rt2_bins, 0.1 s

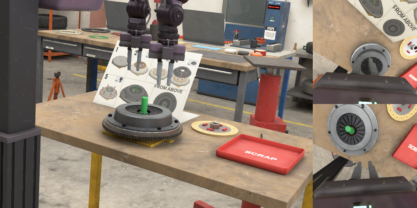R 345 -204 1019, 0 0 -100, 55 -84 0, 20. L 472 2 1019, -1 0 -100, 55 -84 0, 20. Base. Camera -870 -909 1296, 83 50 -24, 53 -84 9

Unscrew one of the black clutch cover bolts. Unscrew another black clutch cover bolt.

0 128 128 120 128 128 128 208 128 128 120 128 128 128 208 128 128 128
